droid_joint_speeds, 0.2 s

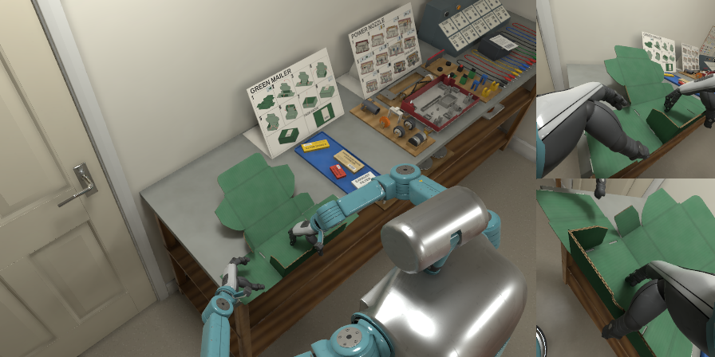R joints 76 21 -85 105 47 -84 68, 459 -19 30, -22 -7 -97, 94 26 -23, 95, tips 15 -6 124, 21 103 125, 4 105 125. L joints 68 69 -85 105 133 -19 -4, 483 195 74, -14 -77 -62, -98 20 -2, 86, tips 16 5 124, 21 -96 125, 4 -97 125. Torso joints 272. Base. Camera -58 605 1336, 49 -42 -76, -66 -76 0

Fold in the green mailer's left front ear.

[0.00, 0.00, 0.00, 0.01, 0.00, -0.01, 0.01, 0.00, 0.000, 0.000, 0.000, 0.000, 0.000, 0.000, 0.000, 0.000, 0.000, 0.45, 0.07, -0.19, -0.18, -0.30, -0.90, 0.64, 0.12, -0.002, -0.005, 0.004, 0.000, 0.000, 0.000, 0.000, 0.000, 0.000, -0.001, 0.000, 0.000, 0.00]
